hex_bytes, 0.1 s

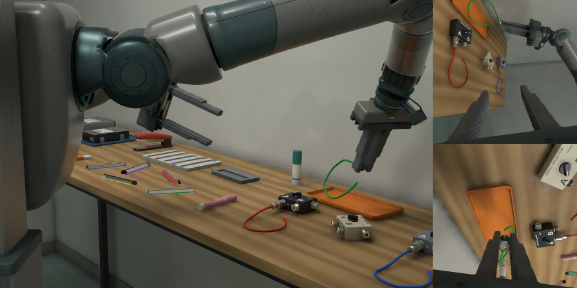R 337 320 1328, -17 89 42, -95 -3 -33, 17. L -12 222 1277, 85 34 -39, 32 -94 -11, 60. Camera 1218, 0 20 98, 100 0 0

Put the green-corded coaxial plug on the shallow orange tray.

83F7B38977F87EA800FFA800800800800800800882
